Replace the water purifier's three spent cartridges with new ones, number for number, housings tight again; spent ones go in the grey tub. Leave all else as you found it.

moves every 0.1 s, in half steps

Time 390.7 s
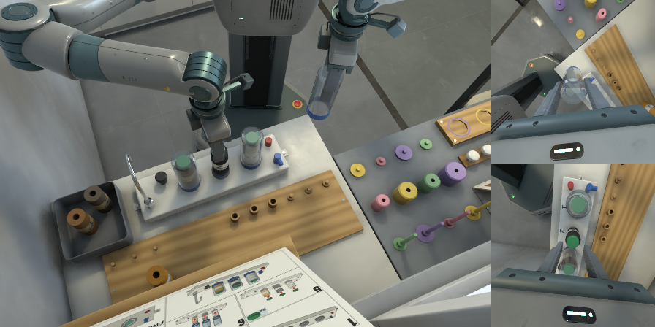C564 R482695351500600499537500407052e400627376 L547670377500600500485500401057e628589395

R393448433 L397494464
R382460427 L378494455500502500500
R378466426 L370494453
R378468426 L370496453
R379470425e465502529 L370496453
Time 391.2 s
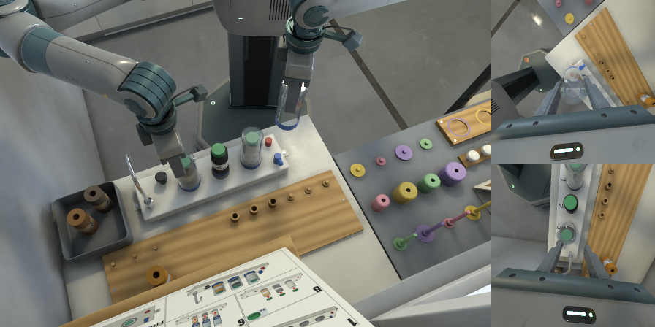C564 R460687336501600500537500407055e389628383 L525669368501600501485501401057e606586385

R379474425 L370498453
R377480423 L370498453
R377486423 L370500453499502502500
R377488423 L371500451
R378490422 L383504456
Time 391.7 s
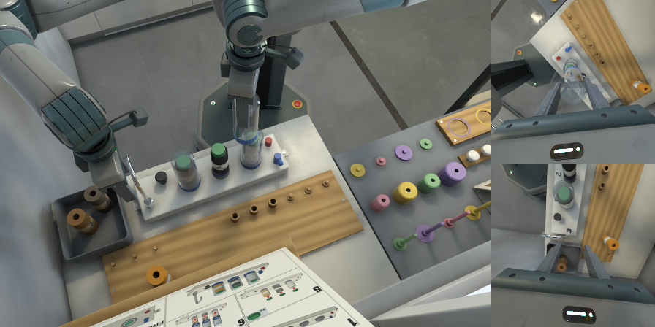C564 R436683321501600500537500407055e384629387 L499670359501600501484501401057e580589377

R378490422e508502493 L400508463
R389490428 L429510474
R405490440 L461506485
R433490456
R463494476
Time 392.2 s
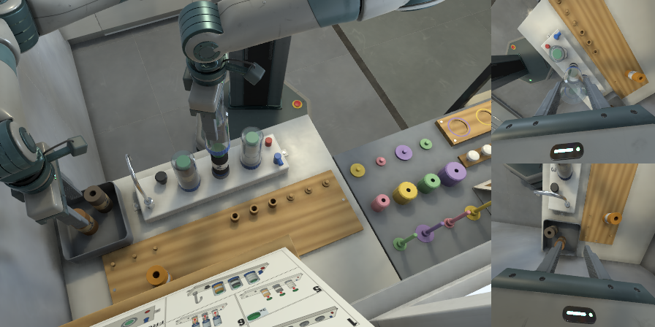C564 R415682307501600501537500407055e386630386 L485671353500600500484500401057e567592375

hold
hold
hold
hold
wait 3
R504496501 L505496504
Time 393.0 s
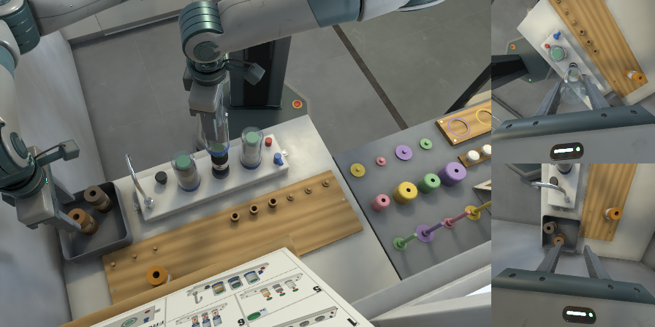C564 R412682305500600500537500407055e386630385 L485671353500600500484500401057e566592375

hold
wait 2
L503498502
hold
hold
L503516502
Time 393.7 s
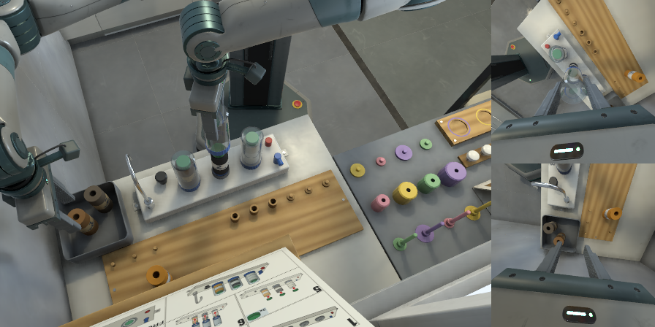C564 R413682305500600500537500407055e387630385 L485671353500600500484500401057e567592375

L502534504497500500500
L502552504
L500560503
L502568501500500500500
L502578501
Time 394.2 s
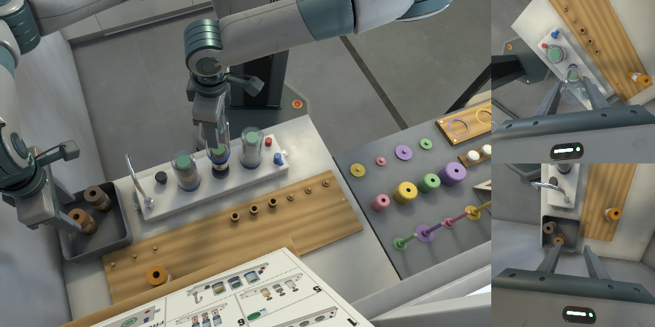C564 R413682305500600500537500407055e387630385 L485682353500600499484499401057e566595373

L502594501
L503608502
L503604502
L502590504
L502558504
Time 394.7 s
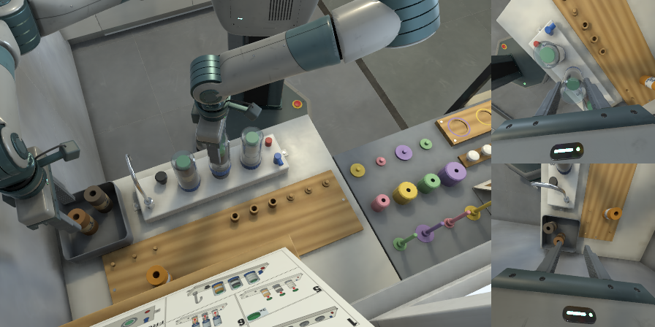C564 R413682305500600500537500407055e387630385 L485702353500600500484500401057e564604368

hold
hold
hold
hold
L502506501
L502512501
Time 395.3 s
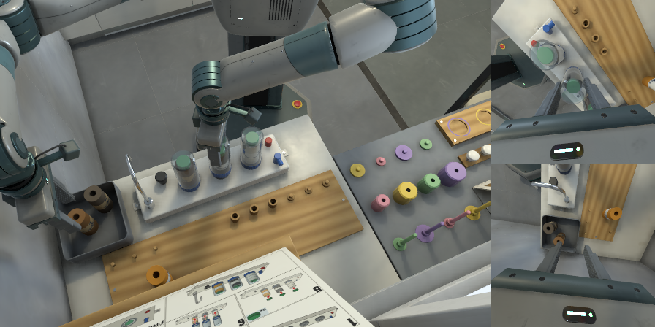C564 R413682305500600500537500407055e387630385 L485705353500600500484500401057e564606367

L502518501
L502520501500508500500
L502514501500544500500
L500508503500586500500
L502504504499622502500
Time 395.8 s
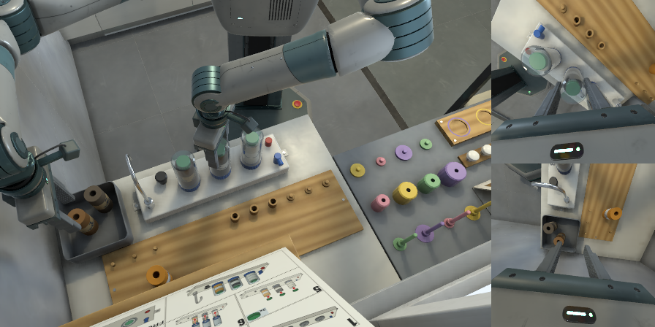C564 R413681305500600500537500407055e387630385 L485707353500600500459500409057e564609365

L502504504500638500500
L502504504500644500500
L502504504500646500500
R502496504 L500504503502648501500
L500502503502648501500
